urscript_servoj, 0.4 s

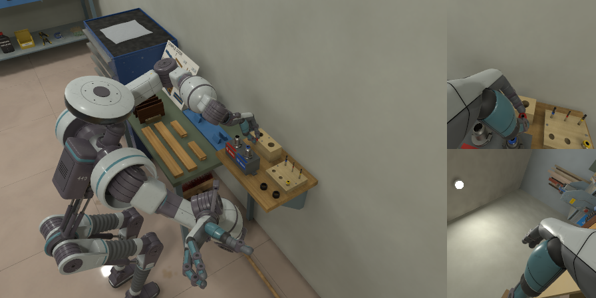R joints 77 32 61 139 -54 -59 68, 109 -775 450, 2 -99 16, -97 2 23, 119, tips 21 -14 152, 30 130 154, 6 130 154. L joints 135 8 -84 107 53 -92 133, 685 -280 180, 21 -49 -84, -92 -40 0, 2, tips 21 -42 153, 25 -74 155, 9 -56 79. Torso joints 278. Camera -142 -1095 1217, 45 57 -69, 78 -63 -1
servoj([1.3371, 0.5669, 1.0698, 2.4292, -0.9425, -1.0273, 1.1788]) # right
rq_move(0) # right
set_thumb([0.021, -0.014, 0.152]) # right
set_index([0.030, 0.130, 0.154]) # right
set_middle([0.006, 0.130, 0.154]) # right
servoj([2.3589, 0.1312, -1.4692, 1.8745, 0.9241, -1.6005, 2.3174]) # left
rq_move(250) # left
set_thumb([0.021, -0.042, 0.153]) # left
set_index([0.025, -0.074, 0.155]) # left
set_middle([0.009, -0.056, 0.079]) # left
set_torso([0.278])

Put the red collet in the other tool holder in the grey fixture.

servoj([1.3386, 0.5683, 1.0682, 2.4290, -0.9435, -1.0298, 1.1774]) # right
set_middle([0.006, 0.130, 0.155]) # right
servoj([2.3710, 0.3116, -1.4353, 2.0487, 0.9749, -1.6177, 2.2996]) # left
rq_move(255) # left
set_thumb([0.022, -0.051, 0.150]) # left
set_index([0.025, -0.066, 0.153]) # left
set_middle([0.009, -0.055, 0.080]) # left
